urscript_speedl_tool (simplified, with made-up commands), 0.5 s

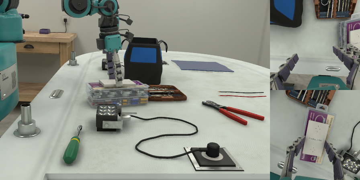R -59 245 1014, 14 99 6, 38 0 -93, 69. L -99 192 1208, 0 100 -1, 37 -1 -93, 116. Camera 335, 1 27 96, 100 -5 0

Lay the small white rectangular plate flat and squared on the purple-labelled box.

right: speedl(in_tool([0.000, 0.000, 0.000, 0.00, 0.00, 0.00]), a=5)
right: rq_move(121)
left: speedl(in_tool([-0.001, 0.003, 0.001, 0.00, 0.00, 0.00]), a=5)
left: rq_move(0)
